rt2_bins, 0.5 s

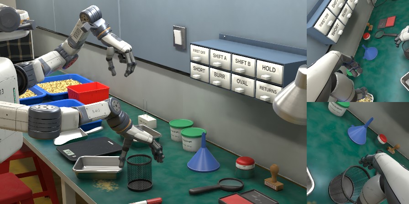R 486 108 89, -1 0 -100, 77 64 -1, 96, tips 15 -15 121, 21 109 122, 4 110 124, -13 110 120, -28 107 100. L 366 319 328, 0 0 -100, -100 0 0, 31, tips 15 -23 124, 23 -70 125, 7 -70 125, -10 -40 66, -22 -39 60. Camera 905 -1350 722, -24 93 -28, 97 24 -2

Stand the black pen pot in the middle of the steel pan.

0 128 128 123 128 128 128 0 128 128 128 128 128 128 128 128 128 128 128 128 128 128 128 128 128 128 128 128 128 171 128 128 128 128 128 128 128 128 128 128 128 128 128 128 128
